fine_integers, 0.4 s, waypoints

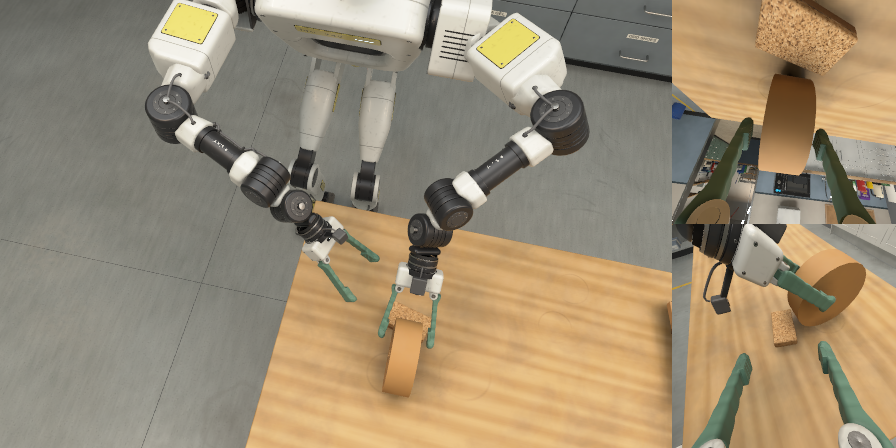R 665 173 130, 20 71 -68, 96 -27 0, 104. L 780 301 123, 71 0 -71, 0 100 0, 94. Camera 1328 225 1496, -50 -9 -86, -22 98 3
66488,17274,13013,-19968,-15166,-8739,10353,78038,30143,12298,43,23548,-34,9393

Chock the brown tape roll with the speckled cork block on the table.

66481,17260,13019,-19850,-15264,-8601,10638,77871,30211,12510,7,23523,-4,10591
